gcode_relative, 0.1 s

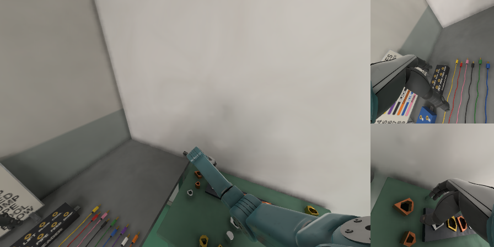R 504 -363 78, 0 0 -100, 18 -98 0, 57, tips 15 10 125, 24 82 125, 7 83 126. L 409 341 257, 0 0 -100, -100 0 0, 96, tips 15 12 123, 21 -106 124, 4 -106 125. Base. Head -25 30. Camera 108 -38 690, 79 -37 -50, -42 -91 0

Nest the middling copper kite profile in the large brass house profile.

T1 G91 G1 X7.2 Y5.3 Z-6.5 A0.0 B0.0 C-1.3 S57.4
